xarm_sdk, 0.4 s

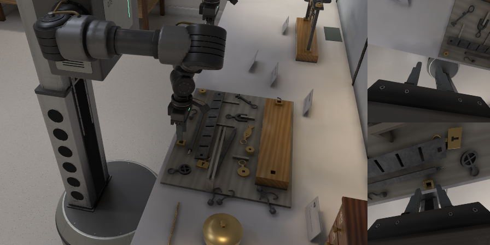R 357 -96 804, -1 -2 -100, -3 -100 2, 38. L 373 332 981, 0 0 -100, -1 -100 0, 36. Base. Camera 578 -1038 1647, -17 75 -64, 97 23 1
right.set_servo_cartesian([356.9, -96.1, 804.2, 178.8, 0.3, -1.5])
right.set_gripper_position(292)
left.set_servo_cartesian([373.4, 331.5, 980.9, -180.0, -0.1, -0.6])
left.set_gripper_position(278)
base.move(0.0, 0.0, 0.0)

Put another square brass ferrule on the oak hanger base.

right.set_servo_cartesian([356.5, -96.9, 800.0, 178.8, 0.2, -1.5])
left.set_servo_cartesian([373.7, 331.0, 981.1, -179.9, 0.0, -0.3])
base.move(0.1, 0.0, 0.0)
